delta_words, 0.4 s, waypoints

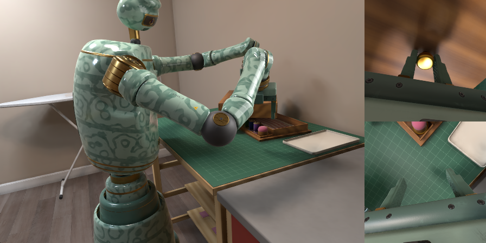R 259 243 887, 12 93 34, 94 0 -33, 80. L 314 216 1240, -1 100 0, -14 0 -99, 31. Base. Camera 1164, -2 26 96, 100 8 0

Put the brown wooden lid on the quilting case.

R right 0 L right 42 down 1 near 58 ccw 28 close 10 B500500500
